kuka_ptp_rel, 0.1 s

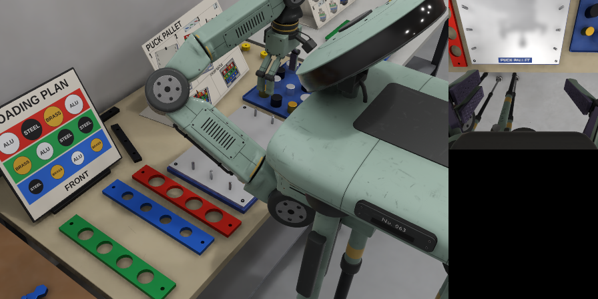R joints -18 117 50 112 47 111 68, 431 -240 278, 0 0 -100, 0 -100 0, 120. Torso joints 618. Base. Camera -94 712 985, 44 -61 -66, -80 -60 1

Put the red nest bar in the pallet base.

PTP_REL {A1 -0.61, A2 -0.53, A3 -0.25, A4 0.57, A5 0.08, A6 0.06, A7 0.14}
GRIP(120.0)
SET_base({forward -0.1, left -0.3, turn_left 0.00})
